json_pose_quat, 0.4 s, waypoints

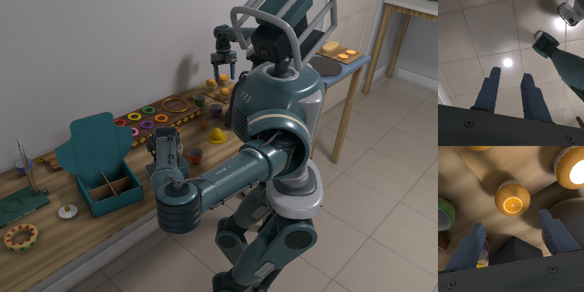R 191 -670 112, -11 18 -98, -86 -52 0, 70. L 325 177 152, 0 2 -100, -90 -44 -1, 28. Base. Camera 167 1033 980, 2 -80 -59, -100 -5 4
{"right": {"position": [0.191, -0.670, 0.112], "rotation": [0.054, -0.866, 0.489, 0.092], "gripper": 0.070}, "left": {"position": [0.325, 0.177, 0.152], "rotation": [0.007, -0.847, 0.531, 0.005], "gripper": 0.028}, "base": [0.000, 0.000, 0.000]}

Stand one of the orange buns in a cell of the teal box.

{"right": {"position": [0.190, -0.674, 0.110], "rotation": [0.053, -0.864, 0.492, 0.093]}}
